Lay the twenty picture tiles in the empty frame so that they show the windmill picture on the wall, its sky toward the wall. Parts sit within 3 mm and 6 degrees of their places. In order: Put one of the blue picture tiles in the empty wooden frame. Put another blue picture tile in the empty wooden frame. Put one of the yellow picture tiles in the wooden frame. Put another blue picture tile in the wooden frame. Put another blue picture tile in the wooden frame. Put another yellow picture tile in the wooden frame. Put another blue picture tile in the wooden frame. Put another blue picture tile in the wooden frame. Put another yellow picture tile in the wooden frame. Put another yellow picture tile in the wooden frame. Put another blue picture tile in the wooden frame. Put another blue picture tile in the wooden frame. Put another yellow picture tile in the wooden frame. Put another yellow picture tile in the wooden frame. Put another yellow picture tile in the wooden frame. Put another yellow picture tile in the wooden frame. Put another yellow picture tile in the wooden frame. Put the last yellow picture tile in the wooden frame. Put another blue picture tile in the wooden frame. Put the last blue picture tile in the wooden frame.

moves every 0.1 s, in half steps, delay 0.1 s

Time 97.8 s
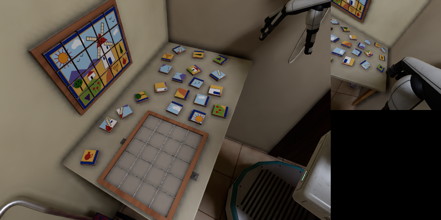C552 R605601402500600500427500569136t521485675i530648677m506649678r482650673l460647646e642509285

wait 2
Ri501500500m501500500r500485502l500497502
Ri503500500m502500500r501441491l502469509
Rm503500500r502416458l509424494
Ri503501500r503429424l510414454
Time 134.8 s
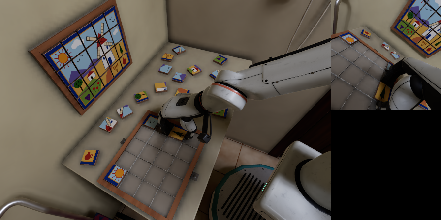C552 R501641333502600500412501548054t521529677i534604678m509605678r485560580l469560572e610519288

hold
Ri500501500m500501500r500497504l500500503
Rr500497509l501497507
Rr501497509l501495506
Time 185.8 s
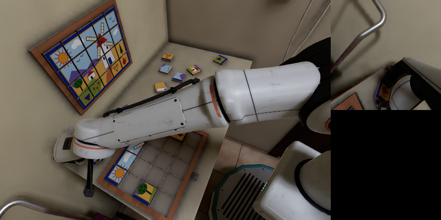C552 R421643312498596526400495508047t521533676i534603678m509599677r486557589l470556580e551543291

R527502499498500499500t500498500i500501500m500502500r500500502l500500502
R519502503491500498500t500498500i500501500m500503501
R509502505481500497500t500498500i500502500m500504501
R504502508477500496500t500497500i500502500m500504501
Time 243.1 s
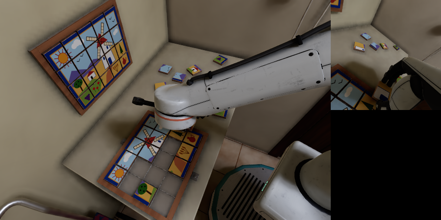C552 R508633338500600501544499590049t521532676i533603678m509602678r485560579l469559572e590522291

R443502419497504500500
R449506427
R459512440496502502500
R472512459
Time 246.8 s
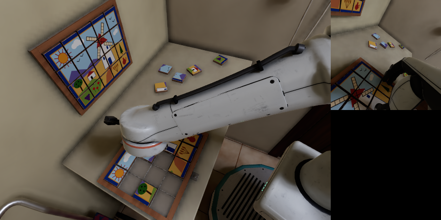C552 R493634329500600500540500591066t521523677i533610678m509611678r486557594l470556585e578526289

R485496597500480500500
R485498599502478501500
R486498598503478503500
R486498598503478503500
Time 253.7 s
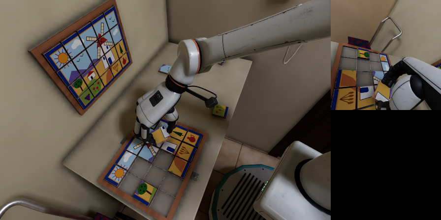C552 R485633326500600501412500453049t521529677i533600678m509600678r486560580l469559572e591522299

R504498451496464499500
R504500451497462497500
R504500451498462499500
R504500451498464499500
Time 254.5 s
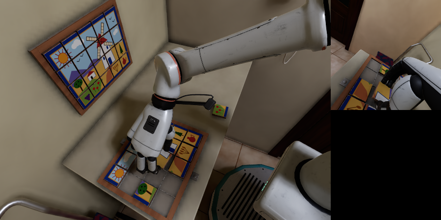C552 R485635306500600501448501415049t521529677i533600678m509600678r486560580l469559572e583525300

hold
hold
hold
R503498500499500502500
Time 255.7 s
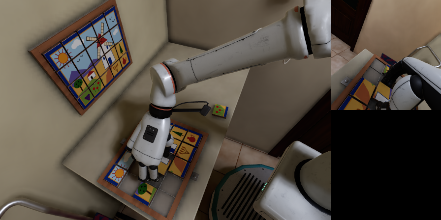C552 R485640303500600500453500412053t521527677i533601678m509602678r486560580l469559572e579527301

R503496500504500498500t500496500i500504500m500504500
R501494498509500495500t500498500i500504500m500504500r500499502l500499502
R500492497514500493500t501500500r500499505l501496504
R502492501514500493500t501502500m500501500r500499505l501497507
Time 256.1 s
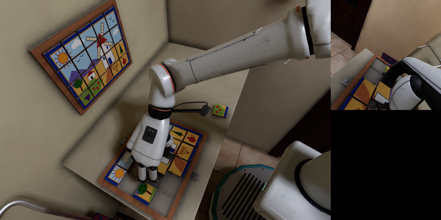C552 R485640303502600502453503412059t521525677i533605678m509605678r486560580l469559572e579527300

R505490507512500495500r500499509l501499504
R508494515508500496500t500501500l500500503
R512496520503500500500r499499506l500500502
R513498519l500500502
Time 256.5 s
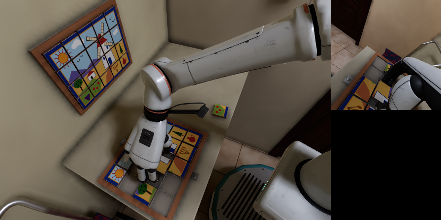C552 R486639305507599512454514412059t521526677i533607678m509607678r486558589l469556578e580526298

R510498513r500500503l501500502
Rl501500502
Rr500500501l501500502
Rl500500503
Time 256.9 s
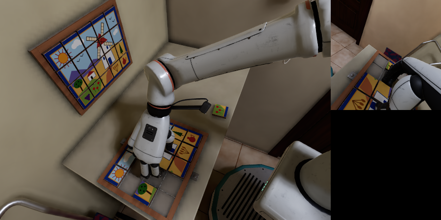C552 R487639308507599512454514412059t521526677i533607678m509607678r486557593l469556581e580526299

hold
R503498503
R506498508
R510498513
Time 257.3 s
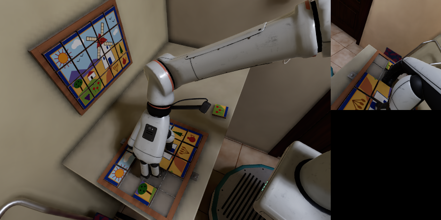C552 R488639308507599512454514412059t521526677i533607678m509607678r486557593l469556584e580526299

R508498512l501499501
hold
Ri500498500
Rm500497499
R503498503t500497500i500501500m500500499
R505488504495500503500t500496500i500502500m500501499
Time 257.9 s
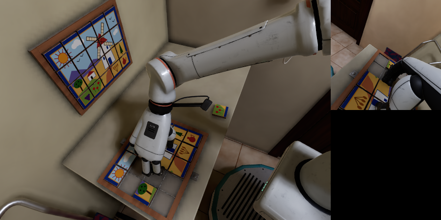C552 R488639310507599512454513412061t521526677i534608678m509609678r486557593l470555585e581526300

R506478508486500507500
R512476520484506510500m500502500
R519482534487512510500
R529488550492520506500
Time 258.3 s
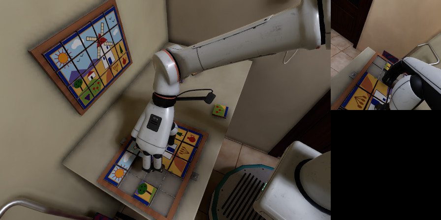C552 R489635311502600504452504413066t521522677i534610678m509610677r486557593l470555585e583525301

R538492567499526504500
R544494578502532504500
R546496585502536504500
R549498588505536504500
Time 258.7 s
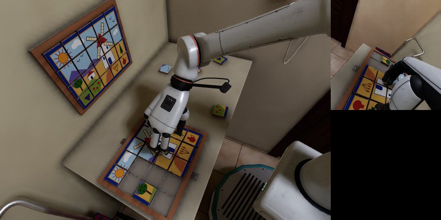C552 R497634325497600501436499423067t521522677i534610678m509611677r486557593l470555585e591523302

R548500586506536502500
R548500586506536502500
R548500586506536502500
R549498588506536502500
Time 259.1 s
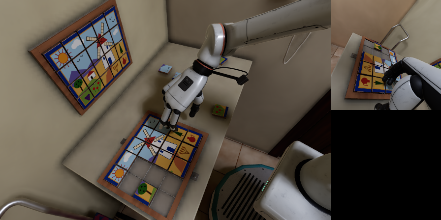C552 R507634344495600504417498444067t521522677i534610678m509611677r486557593l470555585e599521301

R546498585506534502500
R547500588507536501500
R547500588507536501500
R547498588507536501500
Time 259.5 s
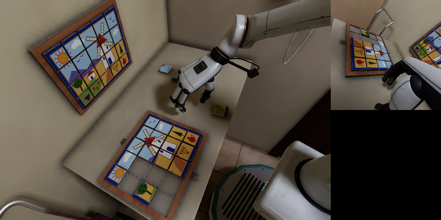C552 R518634363494600508405497469067t521522677i534610678m509611677r486557593l470555585e603520300

R545498587508536499500
R545500587508536499500
R544500585508536499500
R545500587508538499500
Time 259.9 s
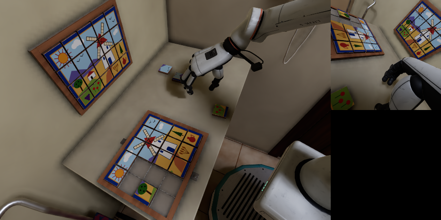C552 R528634382496599513400497496067t521522677i534610678m509611677r486557593l470555585e605520301

R545498587508538499500
R545498587508536499500
R542498587508536499500
R544500588508536499500
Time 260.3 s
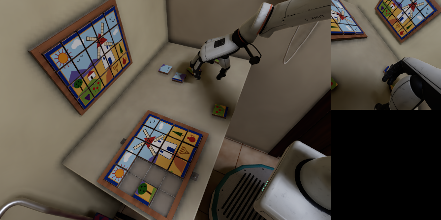C552 R539634401501599517403497524067t521522677i534610678m509611677r486557593l470555585e606521304

R544498588508536496500
R541498586508536496500
R538498583508534496500
R536498576508532496500
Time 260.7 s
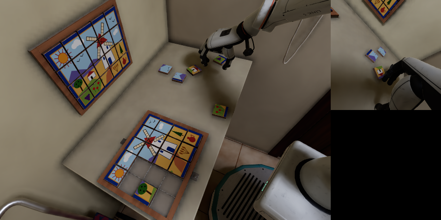C552 R549634420507598519413497549067t521522677i534610678m509611677r486557593l470555585e605522310

R532500568507528498500
R525510557507524498500
R520520548507520498500
R513520531505512497500
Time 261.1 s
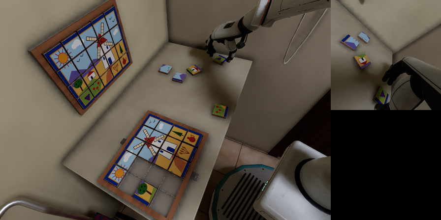C552 R558635436513597520426496567067t521522677i534610678m509611677r486557593l470555585e603525317

R507512519504508498500
R501504508
hold
hold
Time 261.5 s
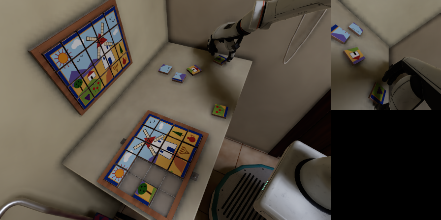C552 R560638441515597520431496572067t521522677i534610678m509611677r486557593l470555585e602526321

hold
hold
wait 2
R501498496
hold
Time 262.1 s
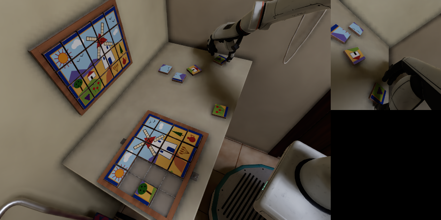C552 R560639441515597521431495572067t521522677i534610678m509611677r486557593l470555585e602526321

hold
hold
R501516498500498500500
R503530500t500503500i500497500m500498500
R503530500500498500500t500506500i500495500m500496500
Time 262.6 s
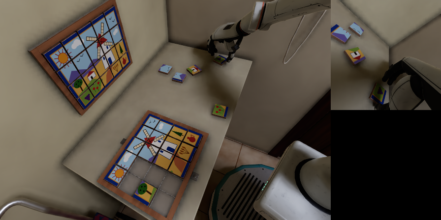C552 R560640441515597521431495572067t521522677i534610678m509611677r486557593l470555585e602526321

R501516498i500495500m500496500
R501506498t500505500i500495500m500496500
Rm500496500
R500506500500500500500t501504500m500496500
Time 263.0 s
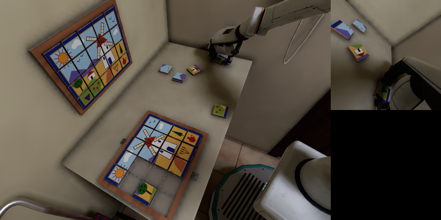C552 R560644441515597521430496571058t521526677i534605678m509606677r486557593l470555585e602527323

R498506499i500497500m500499500l500500499
Rt501511498i499494499m500497499r500501497l500501497
R498506496t502518497i499491498m500493498r500500496l501501496
R489506494t502517497i499490498r500500496l501501496
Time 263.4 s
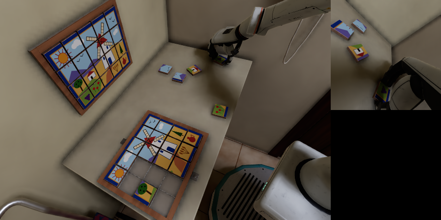C552 R560644441516597521430496571052t521529676i534603678m509603677r486557593l470555584e602527323

R478504489t502514498r500500496l501501496
R459504484t503511498i500492499m500498500r500500496l501501497
R448504481t502507499i500494499m500499500
R456504481t501503500i500498500r500500501l500500501
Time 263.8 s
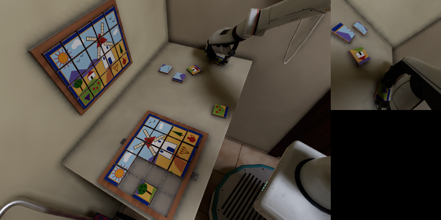C552 R557644440515596521430495571047t519532676i533602678m509599676r486557588l470557579e600527323

R469504487t500499500i500501500m500501500r500500503l500499502
R485506493491498505500i500502500m500502500
R497506497483498512500t501499500i500503500m500503500
R503506500480500515500t501498500i500503500m500503500
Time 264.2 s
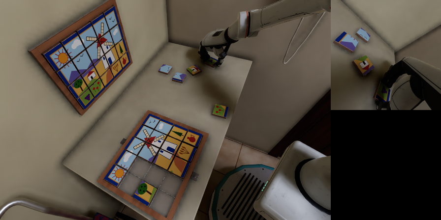C552 R548644437515597521430496571049t519530676i533602678m509599676r486557589l470556580e598528323

R502506501479500513500t501495500i500506500m500506500r500500501l500500501
R503506503479500513500t503494500i500506500m500507501r500500503l500500502
R503506503481500513500t504499501i501499501m500504502r500500505l500499504
R503506500488500508500t503500501m500503502
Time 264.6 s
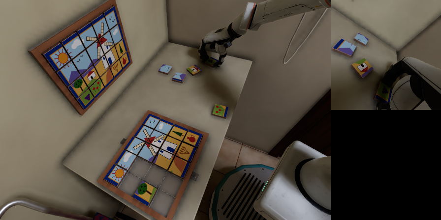C552 R548644437504600505430499571058t519527676i533606677m509606676r486557590l469556581e599530328

hold
R499508494t501500500i500494500
Rt501502500i500498500m500499500
Rt501509499i500496499m500496499r500500498l501501499
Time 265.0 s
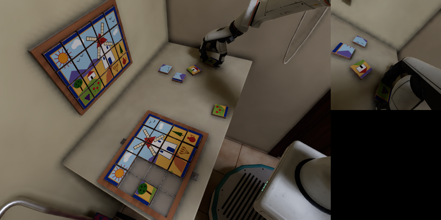C552 R548644438500600500430500571059t520526677i534604679m509609678r486557594l469555584e600531330

Rt502516497i499493498m500492498r500500496l501501496
R501508496t502520497i499491498m500491498r500500496
Rr500500496l501501496
Ri499491499m500494499r500500496l501501496
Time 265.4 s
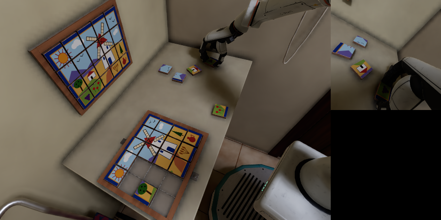C552 R548644437500600500430500571050t521531676i533602678m509603677r486557590l470556581e600531330

R500498497t502516497i499490498r500500496
R500488497t502517497i499489498m500493498r500501496l500501497
R500474497r500501496l500501497
R501462496
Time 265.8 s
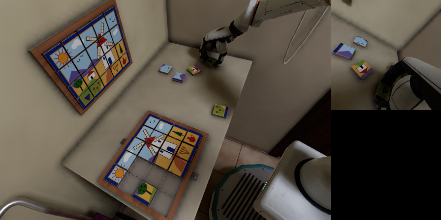C552 R548643437500600500430501571050t521531676i534602678m509603677r486557585l470558577e600531330

R499464486502502501500t501517497r499501496l500501497
R492470472500506500500
R485474456500510500500
R480476442500512500500r500502498l500501499
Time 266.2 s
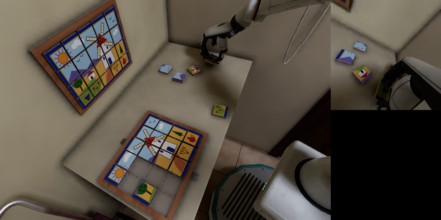C552 R547636433500600500432500574050t520531676i534601678m509603677r486558581l469559573e601528325

R476484431500514500500
R475494433500514500500
R477498437500512500500r499502499
R482498443498512499500
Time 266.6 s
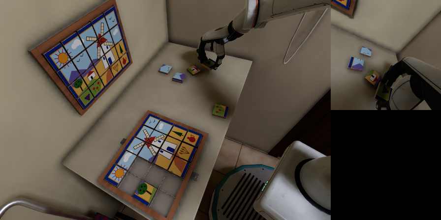C552 R541634419500600501441499580050t520531676i534601678m509603677r486560580l469560572e602523313

R482498449498510499500
R483498452499510502500
R486498454499510502500
R485498456498510499500
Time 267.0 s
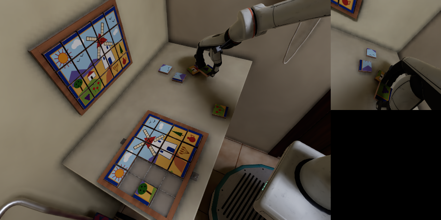C552 R537634409499600501448499585049t520531676i534601678m509603677r485561579l469560572e603521305

R485498456498508499500
R486498457497508500500
R486498457499510502500
R485498456500510500500
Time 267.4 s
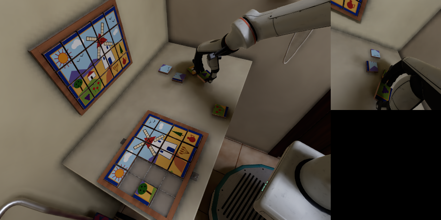C552 R534634400500600500454500589049t520531676i534601678m509603677r485561579l469560572e605520299

R484498453498510499500
R483498452497510500500
R481500448497510500500
R480500442500512500500
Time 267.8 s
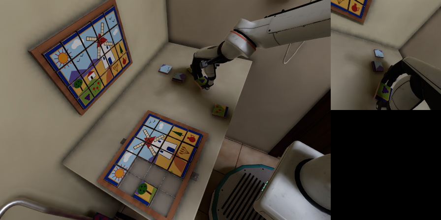C552 R530634390500600500461500592049t520531676i534601678m509603677r485561579l469560572e607519294

R477500434500514500500
R476498426498516499500
R471498416497518500500
R467500405497520500500
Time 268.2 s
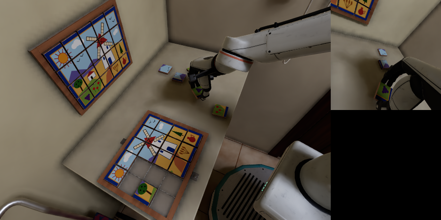C552 R524633375500600501472499596049t520531676i534601678m509603677r485561579l469560572e609519290

R465500398497522500500
R465502395496522499500
R463502394496522499500
R463502394497522497500
